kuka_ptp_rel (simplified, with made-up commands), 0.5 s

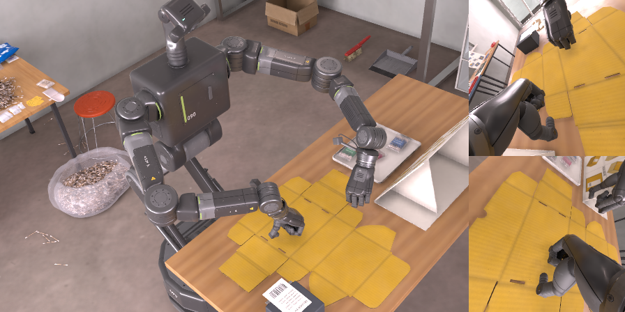R joints 74 27 -85 82 82 -64 -22, 499 -64 15, -7 -25 -96, 24 93 -26, 8, tips 16 17 106, 20 37 70, 6 43 74, -10 40 66, -21 39 60. L joints 82 32 -89 59 112 -57 -54, 602 158 53, -1 3 -100, -31 95 4, 10, tips 16 -17 107, 21 -42 63, 6 -43 75, -10 -40 66, -22 -39 60. Torso joints 266. Base. Camera 1310 -858 1381, -59 46 -66, 69 71 -11

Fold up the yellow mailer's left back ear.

R: PTP_REL {A1 -2.63, A2 -1.09, A3 -0.59, A4 -2.77, A5 -1.32, A6 2.39, A7 -1.70}
R: GRIP(10.5)
R: SET_index({index_x 1.2, index_y 4.1, index_z -4.2})
L: PTP_REL {A1 -3.43, A2 2.07, A3 -0.50, A4 0.62, A5 2.52, A6 3.49, A7 -4.36}
L: GRIP(10.1)
SET_torso({t1 -1.7})
